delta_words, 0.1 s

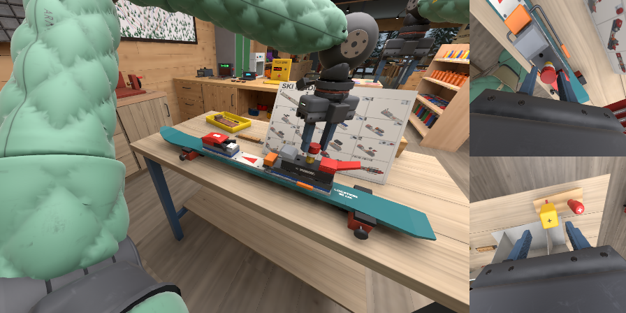R 567 84 633, 0 100 0, 87 0 -49, 68. L 201 197 346, 0 100 0, 99 0 15, 39. Base. Camera 1223, 0 55 83, 100 0 0

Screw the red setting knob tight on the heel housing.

R right 0 L right 1 ccw 28 close 19 B500500500
